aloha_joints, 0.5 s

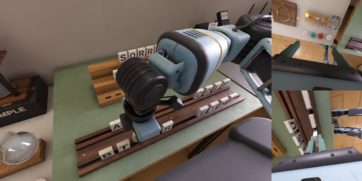R joints 126 34 -92 134 96 -87 10, 339 -107 936, 0 0 -100, -100 1 0, 11. L joints 13 119 35 111 122 -95 35, 403 381 1117, 0 0 -100, 0 -100 0, 110. Torso joints 388. Base. Head -24 46. Camera 195 -33 1291, 63 -28 -72, -41 -91 0
[0.226, 2.077, 0.615, 1.931, 2.135, -1.658, 0.610, 1.00, 2.198, 0.598, -1.610, 2.334, 1.670, -1.520, 0.169, 0.10, 0.388, 0.000, 0.000, 0.000, -0.420, 0.804]

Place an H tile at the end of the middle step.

[0.229, 2.077, 0.616, 1.930, 2.136, -1.661, 0.609, 1.00, 2.301, 0.811, -1.507, 2.267, 1.841, -1.644, -0.092, 0.00, 0.387, 0.000, 0.000, 0.000, -0.420, 0.804]
